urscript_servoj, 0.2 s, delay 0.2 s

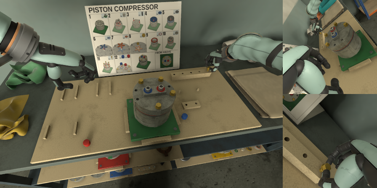R joints 89 69 -81 75 95 -50 38, 690 -335 49, 0 0 -100, 99 12 0, 4, tips 14 25 90, 18 48 93, 5 36 58. L joints 90 84 -48 127 130 -76 27, 426 144 223, 0 0 -100, -44 90 0, 15, tips 14 -20 91, 14 -58 91, 5 -37 62. Torso joints 155. Base. Head -1 37. Camera 207 -2 460, 63 -1 -78, -2 -100 0
servoj([1.5456, 1.2106, -1.4109, 1.3004, 1.6624, -0.8743, 0.6644]) # right
rq_move(242) # right
set_thumb([0.014, 0.025, 0.090]) # right
set_index([0.018, 0.048, 0.093]) # right
set_middle([0.005, 0.036, 0.058]) # right
servoj([1.5715, 1.4693, -0.8290, 2.2237, 2.2694, -1.3281, 0.4628]) # left
rq_move(209) # left
set_thumb([0.014, -0.020, 0.091]) # left
set_index([0.014, -0.058, 0.091]) # left
set_middle([0.005, -0.037, 0.062]) # left
set_torso([0.155])
set_base([0.000, 0.000, 0.0000])
set_head([-0.0167, 0.6456])

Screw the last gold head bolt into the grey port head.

servoj([1.5475, 1.2143, -1.4104, 1.3054, 1.6648, -0.8784, 0.6661]) # right
rq_move(255) # right
set_thumb([0.015, 0.030, 0.088]) # right
set_index([0.018, 0.039, 0.088]) # right
set_middle([0.005, 0.036, 0.055]) # right
rq_move(208) # left
